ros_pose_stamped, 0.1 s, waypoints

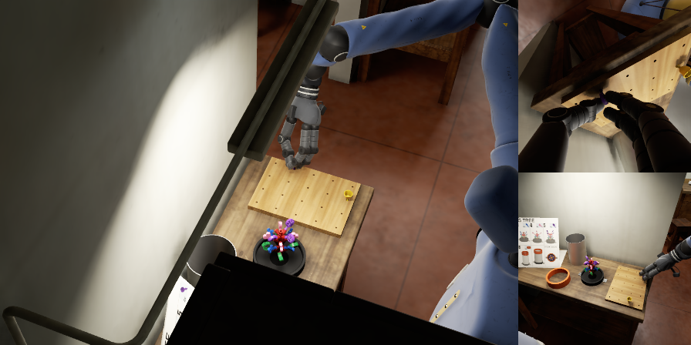R 670 -233 35, -13 57 -81, -89 29 34, 0, tips 0 -12 176, 15 9 178, -15 9 178. Camera 110 1013 1655, 30 -56 -78, -87 -49 2
pose: {position: {x: 0.6701, y: -0.2332, z: 0.0346}, orientation: {x: -0.521, y: 0.796, z: 0.287, w: 0.108}}
gripper: {position: 0.0000}
thumb: {thumb_x: 0.0000, thumb_y: -0.0117, thumb_z: 0.1764}
index: {index_x: 0.0152, index_y: 0.0094, index_z: 0.1783}
middle: {middle_x: -0.0152, middle_y: 0.0088, middle_z: 0.1781}

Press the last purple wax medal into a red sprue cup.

pose: {position: {x: 0.6700, y: -0.2337, z: 0.0566}, orientation: {x: -0.521, y: 0.796, z: 0.287, w: 0.108}}
thumb: {thumb_x: 0.0000, thumb_y: 0.0068, thumb_z: 0.1667}
index: {index_x: 0.0152, index_y: -0.0059, index_z: 0.1706}
middle: {middle_x: -0.0152, middle_y: -0.0053, middle_z: 0.1711}
